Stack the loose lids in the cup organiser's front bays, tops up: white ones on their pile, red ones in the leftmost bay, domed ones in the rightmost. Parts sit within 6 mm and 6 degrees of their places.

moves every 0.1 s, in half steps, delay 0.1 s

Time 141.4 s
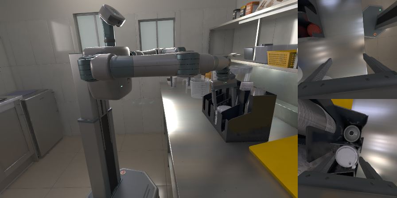C518 R609595474512599499401512502096e538520416 L560580572500600500400500502128e517516645

R484452499
R469440500
R441446500
R416462501
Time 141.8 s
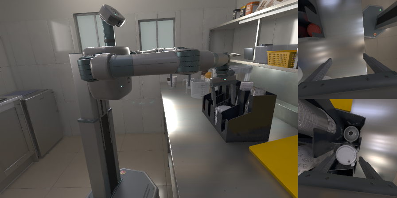C518 R606588475512599499401512502096e537515413 L560580572500600500400500502128e517516645

R398480499
R388488501500500500532e482482444
R386492501e481482447
R384494504e482484455
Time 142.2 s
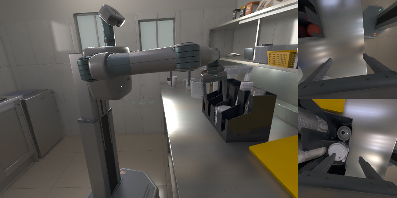C518 R590584475513599499401513502116e534511403 L560580572500600500400500502128e517516645

R384490502e484484461
R384482502501500506500e485482466
R384470502502500512500
R388460503501500516500
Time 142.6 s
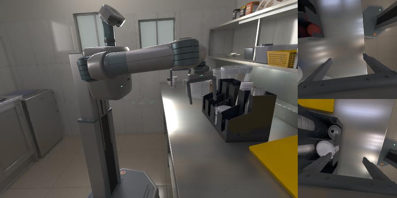C518 R572582475513599499401513502128e531508396 L560580572500600500400500502128e517516645

R400456502500500520500
R416458501500500520500
R439466501501500516500
R459478500500500510500
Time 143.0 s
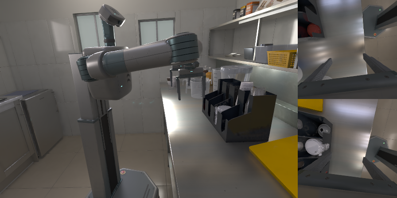C518 R557575476503600500400503502128e530504394 L560580572500600500400500502128e517516645

R477488499
hold
R494496499
hold
